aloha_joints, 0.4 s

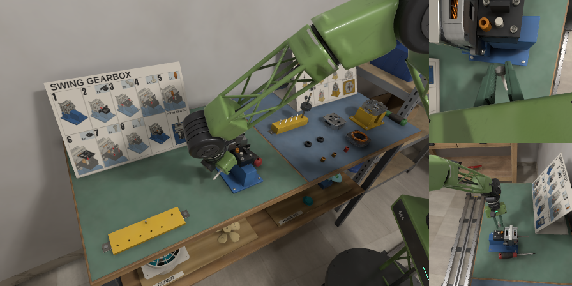R joints -5 39 100 -27 61 -34, 807 -28 66, -24 -42 -88, -84 55 -3, 19. Torso joints 562. Base. Camera 795 536 680, 7 -74 -67, -98 -16 8
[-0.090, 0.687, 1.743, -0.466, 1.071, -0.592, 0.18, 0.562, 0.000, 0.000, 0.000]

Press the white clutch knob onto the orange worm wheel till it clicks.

[-0.208, 0.696, 1.842, -1.037, 1.325, -0.520, 0.00, 0.562, 0.000, 0.000, 0.000]
